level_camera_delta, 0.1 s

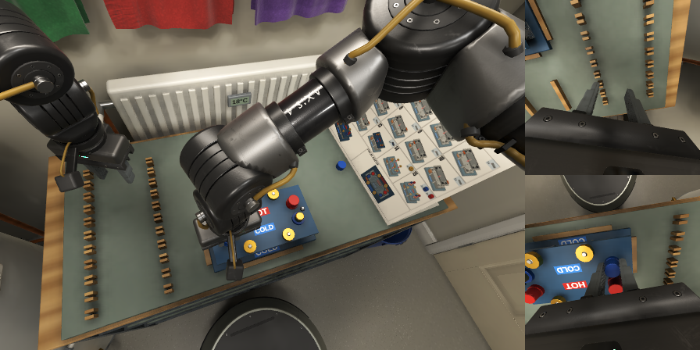R -11 532 135, 0 100 0, -92 0 -40, 25. L -250 483 246, 0 100 0, -99 0 11, 46. Base. Camera 638, 10 87 48, 99 -12 0

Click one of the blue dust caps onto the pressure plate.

R500498500499500500475 L500501500500500500500 B500500500
